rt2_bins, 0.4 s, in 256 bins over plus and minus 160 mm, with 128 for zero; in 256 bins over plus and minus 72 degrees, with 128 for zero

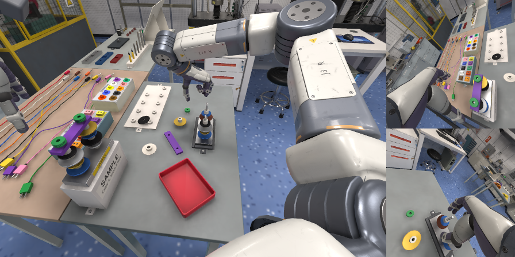R 568 -387 159, 0 -2 -100, -12 -99 2, 57, tips 15 11 124, 24 82 125, 6 83 125, -10 40 66, -22 39 60. L 524 63 328, 0 0 -100, -100 0 0, 96, tips 15 12 123, 21 -106 124, 4 -106 125, -13 -107 122, -28 -104 102. Base. Head -36 45. Camera 116 -47 538, 58 -42 -70, -58 -81 0

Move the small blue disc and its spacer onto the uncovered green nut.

0 113 112 99 128 128 128 105 128 128 128 128 128 128 128 128 128 128 128 128 128 128 128 128 128 128 128 128 128 0 128 128 128 128 128 128 128 128 128 128 128 128 128 128 128 128 128 128 128 128
